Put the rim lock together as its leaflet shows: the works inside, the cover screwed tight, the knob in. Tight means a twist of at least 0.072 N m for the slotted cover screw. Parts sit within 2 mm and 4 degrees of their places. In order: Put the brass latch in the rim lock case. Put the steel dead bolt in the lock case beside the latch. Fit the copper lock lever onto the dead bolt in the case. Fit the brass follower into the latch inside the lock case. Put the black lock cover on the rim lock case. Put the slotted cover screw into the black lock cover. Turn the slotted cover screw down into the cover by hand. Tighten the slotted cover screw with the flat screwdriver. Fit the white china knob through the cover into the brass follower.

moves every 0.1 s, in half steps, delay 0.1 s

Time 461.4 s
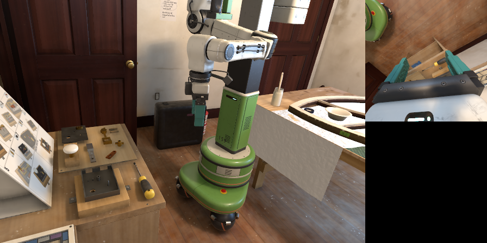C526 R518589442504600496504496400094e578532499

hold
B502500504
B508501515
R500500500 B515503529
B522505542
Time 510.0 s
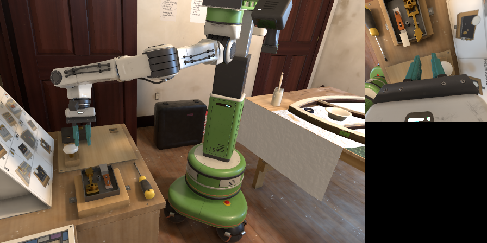C526 R418624445513594468408499461028e485544437

R449504610522414520500e464534532
R449506610514414522500e470534530
R447504612510416520500e466524534
R447504614506418518500
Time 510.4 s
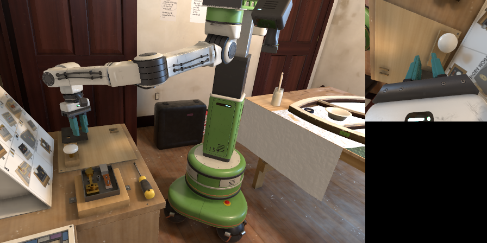C526 R406625471510599494454499411028e475552446

R447506612504420516500
R447512612502424512500
R449518608500430508500
R457534592498442504500e453518572
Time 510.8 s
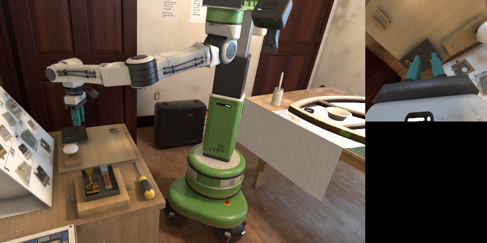C526 R397627492503600500503500400028e468555455

R469548568500454504500e464522560
R482552538500466502500
R492546518500478502500
R496528506500488502500
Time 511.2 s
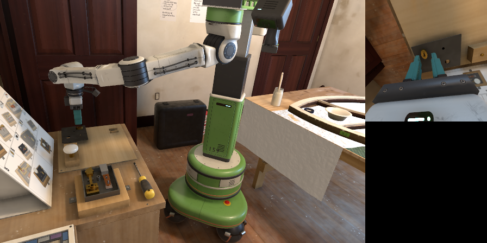C526 R390636507501600500537500407028e460560468

R500510502500496500500
hold
hold
hold
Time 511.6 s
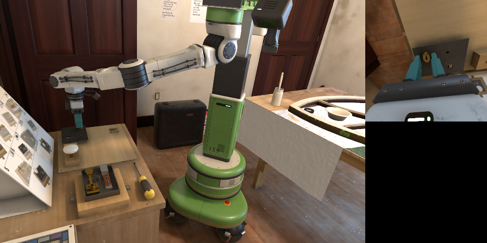C526 R390639508500600500542500409028e460562470

R508470482
R518442462
R535442426e539466426
R549464402e557474414
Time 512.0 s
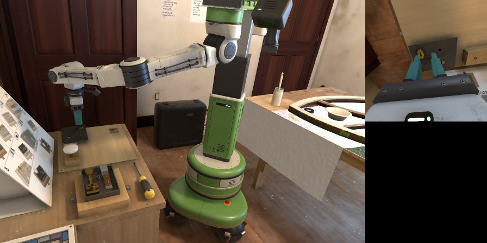C526 R393631500500600500542500409028e464558461

R557480386e573486409
R559490384e573494419
R559496382e579496425
R559496382e577492433
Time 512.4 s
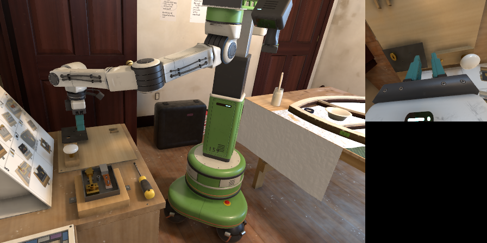C526 R405628476500600500542500409028e480556443

R559496384
R557496384
R557494384
R557494382e576490459
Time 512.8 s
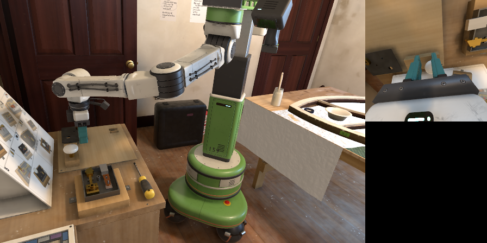C526 R417627451500600500542500409028e496555432

R559496382e572490465
R557498384e568492471
R553508392500500500500
R547520404
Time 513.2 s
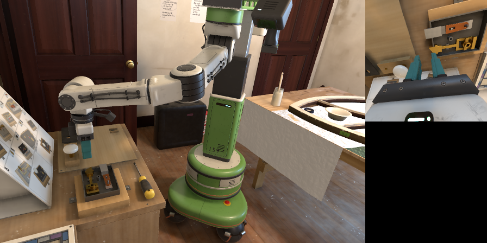C526 R428627427500600500542500409028e510554425

R535532430
R524538454
R512538478
R506534490
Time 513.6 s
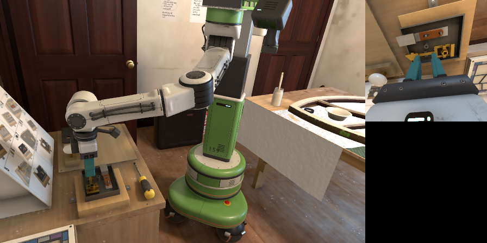C526 R434635415500600500542500409028e514559425

R502524498
R500518500
hold
hold
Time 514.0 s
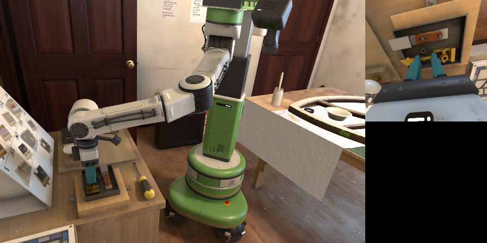C526 R434639415500600500542500409028e514561425

hold
R500500500
hold
R500500502
R498500504
R498502506
R498502506e496494500
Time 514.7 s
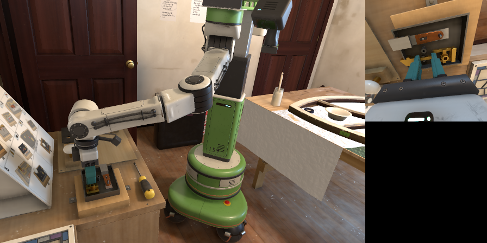C526 R434639415500600500542500409028e514561425

R498500504
R498498502
hold
hold
R500488500
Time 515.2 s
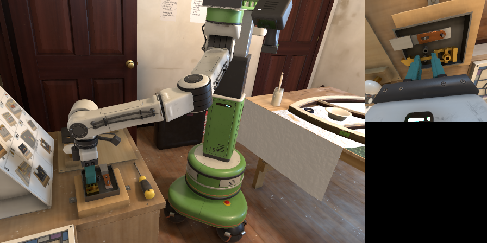C526 R433639416500600500542500409028e513560425

R500472502
R492450518
R480440540
R465448570
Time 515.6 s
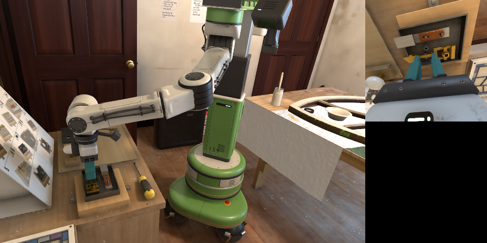C526 R433634417500600500542500409028e513558425

R453468594e454482512
R447488606e446488518
R447498608
R449502608
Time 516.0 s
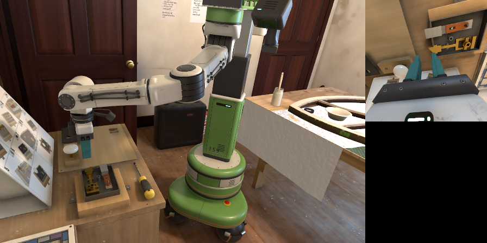C526 R424626435500600500542500409028e505554427

R447502610
R445500610e428502541
R447502608e428500545
R447502608e428502551
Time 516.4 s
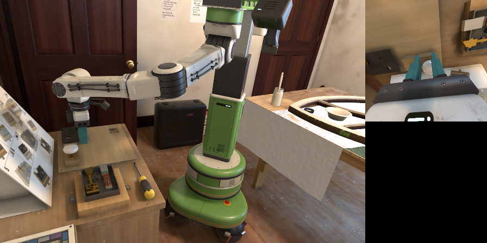C526 R413627458500600500542500409028e491555434

R447502608e428506557
R447500610e428504563
R447504608e431504569
R447508606e433506575
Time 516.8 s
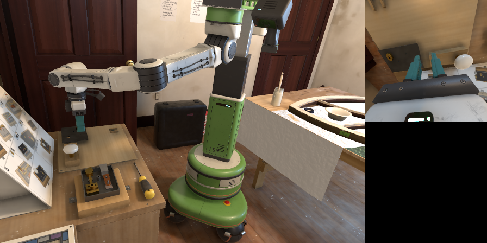C526 R402627481500600500542500409028e476555446

R449514602e439512578
R457528588e447518576
R467542568
R480546542
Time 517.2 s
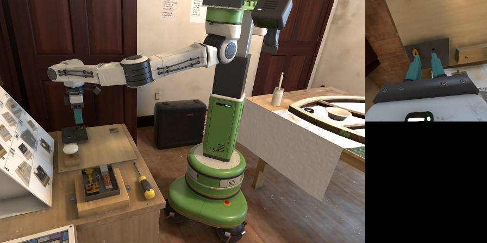C526 R392631502501600500542500409028e463558463

R492542520
R496524506
hold
R500500500
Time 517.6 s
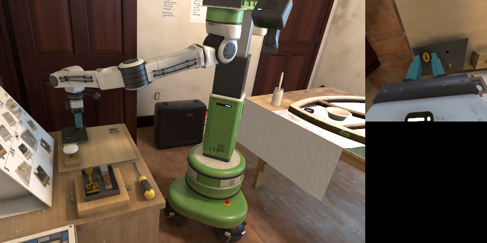C526 R390639508500600500542500409028e460563469

hold
hold
R502510500
R502520500
R502522500
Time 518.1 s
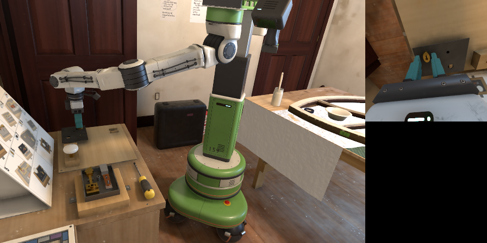C526 R390641508500600500542500409028e460564470

R500516500
hold
hold
hold
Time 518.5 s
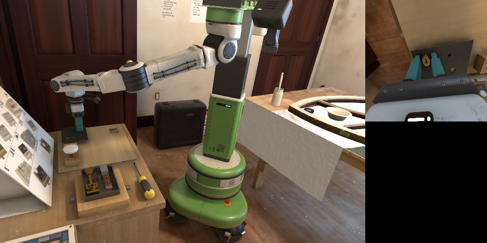C526 R390644508500600500542500409028e461565470

R500500500500500500472
hold
hold
hold
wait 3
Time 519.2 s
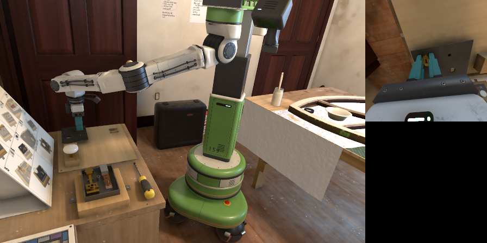C526 R390644508500600500542500409017e461565470

hold
R500498500
R500494500
R504474494
R510440486e508466470
R524422464e520452446
R542424436e537456426
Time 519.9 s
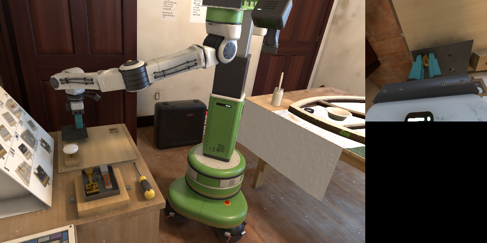C526 R391636506500600500542500409017e463559464

R557444414e559468412
R565466401e571480411
R567482397e577488417
R569486395e581490423
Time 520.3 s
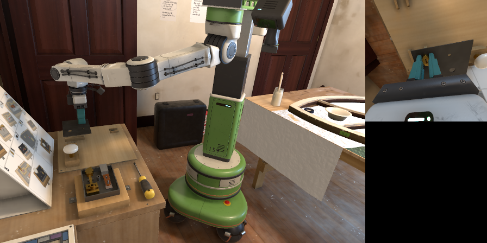C526 R403626488500600500542500409017e476555446

R569486395e581488431
R569486397e586488437
R569488397e586490445
R569488397e588490451
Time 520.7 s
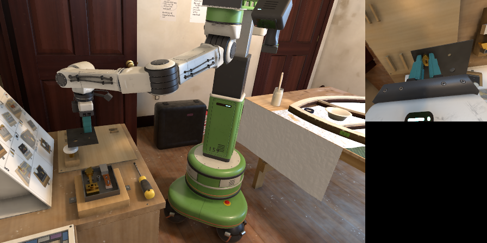C526 R415624469500600500542500409017e490553435

R567486397e588486457
R567486397e588490463
R567492397e586490469
R567500399e582492475
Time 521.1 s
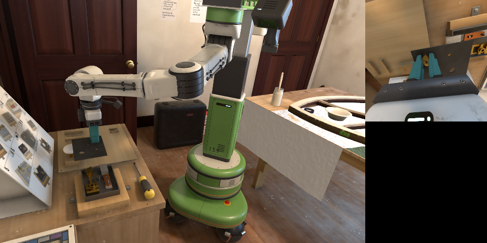C526 R429622447500600501542501409017e508552425

R559518412e568502483
R547540430498498500500e550518492
R530552454e526530500
R514550476e508530504
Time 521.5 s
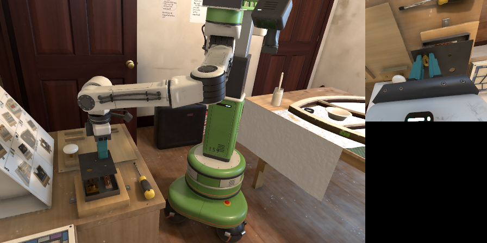C526 R442628427500600500542500409017e523555422

R506536494e502516502
R502516500
hold
hold
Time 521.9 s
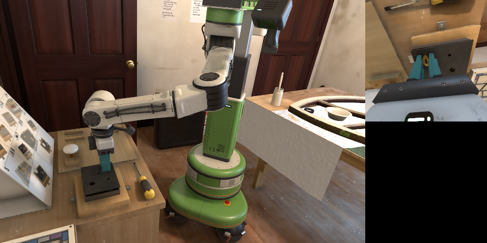C526 R443634425500600500542500409017e524557422

hold
R500498500
hold
R500500498500502498500
R498502498
R498504500
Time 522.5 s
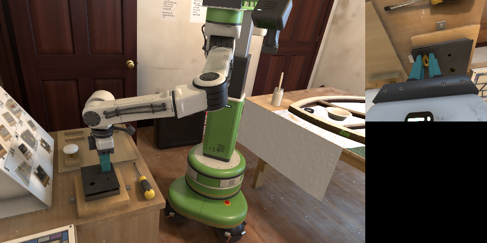C526 R443635425501600501542500409017e523557422

R500504500
R502504500
R502506500
R502508500
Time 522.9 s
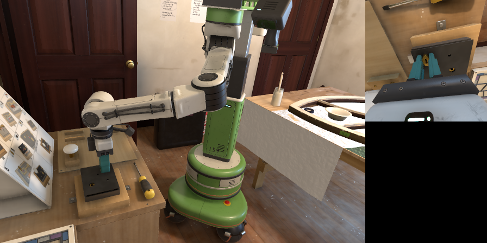C526 R443635425500600499542499409017e523558422

R500498500500500500500
hold
R500496500
hold
